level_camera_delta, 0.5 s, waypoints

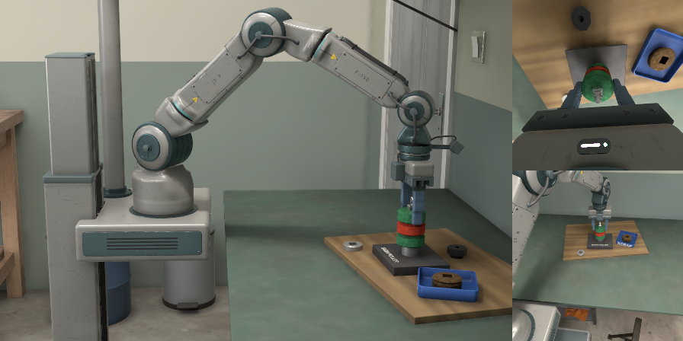R 328 427 1512, 0 100 0, 14 0 -99, 57. Base. Camera 549, 0 22 98, 100 0 0

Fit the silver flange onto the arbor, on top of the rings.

R500500500500500500521 B500500500
